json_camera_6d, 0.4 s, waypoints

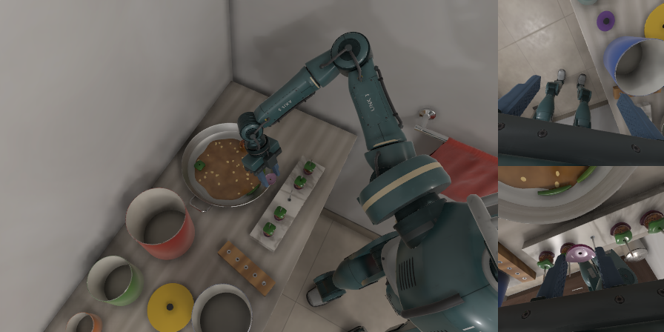R 66 35 1046, 30 66 68, 69 -65 32, 41. L 22 422 661, 0 46 89, -42 -81 41, 110. Base. Camera 1083, 1 -46 -89
{"right": {"position": [0.066, 0.035, 1.046], "rotation": [-0.657, -0.375, 0.654, 0.691, -0.647, 0.323], "gripper": 0.041}, "left": {"position": [0.022, 0.422, 0.661], "rotation": [-0.906, 0.374, -0.197, -0.423, -0.806, 0.413], "gripper": 0.110}, "base": [0.000, 0.000, 0.000]}

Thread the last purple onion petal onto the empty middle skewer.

{"right": {"position": [0.094, 0.037, 1.036], "rotation": [-0.756, -0.260, 0.601, 0.552, -0.747, 0.371], "gripper": 0.040}, "left": {"position": [0.022, 0.422, 0.661], "rotation": [-0.906, 0.374, -0.197, -0.423, -0.807, 0.413], "gripper": 0.110}, "base": [0.000, 0.000, 0.000]}
